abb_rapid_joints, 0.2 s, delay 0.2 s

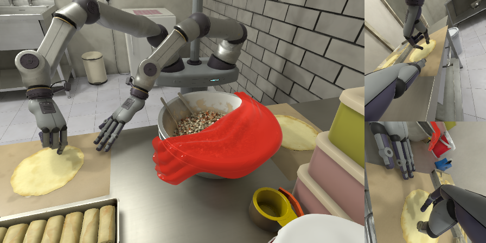R joints 43 46 71 -144 -33 63, 603 -578 36, 17 -27 -95, 81 59 -2, 7, tips 17 31 137, 24 71 138, 5 36 99, -11 30 88. L joints -51 85 56 -49 19 44, 519 -374 -9, 4 -4 -100, -70 71 -5, 34, tips 61 -114 82, 33 -159 106, 6 -170 111, -22 -162 105. Camera 1119 -273 486, -79 14 -60, 16 99 2
T_ROB_R: MoveAbsJ [42.5,46.1,70.5,-144.1,-33.3,62.5], vmax, fine, tool0;
T_ROB_R: g_MoveTo 6.5;
T_ROB_R: Set_thumb [16.7,30.5,137.0];
T_ROB_R: Set_index [24.2,70.7,137.9];
T_ROB_R: Set_middle [5.5,36.4,98.6];
T_ROB_R: Set_ring [-10.9,30.3,88.2];
T_ROB_L: MoveAbsJ [-50.9,85.1,56.4,-48.6,19.3,44.4], vmax, fine, tool0;
T_ROB_L: g_MoveTo 34.0;
T_ROB_L: Set_thumb [61.2,-114.0,82.1];
T_ROB_L: Set_index [33.5,-158.8,105.7];
T_ROB_L: Set_middle [5.5,-170.2,111.0];
T_ROB_L: Set_ring [-22.4,-161.6,104.7];

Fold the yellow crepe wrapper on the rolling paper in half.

T_ROB_R: MoveAbsJ [42.4,46.5,72.0,-142.4,-31.7,60.6], vmax, fine, tool0;
T_ROB_R: g_MoveTo 6.1;
T_ROB_R: Set_thumb [16.8,30.8,136.9];
T_ROB_R: Set_index [24.0,70.9,138.0];
T_ROB_R: Set_middle [5.5,36.3,98.6];
T_ROB_R: Set_ring [-10.9,30.3,88.6];
T_ROB_L: MoveAbsJ [-50.4,85.4,57.9,-52.3,18.0,47.9], vmax, fine, tool0;
T_ROB_L: g_MoveTo 34.7;
T_ROB_L: Set_thumb [61.9,-114.2,82.3];
T_ROB_L: Set_index [33.7,-158.4,105.9];
T_ROB_L: Set_middle [5.5,-169.6,110.9];
T_ROB_L: Set_ring [-22.3,-162.0,104.6];
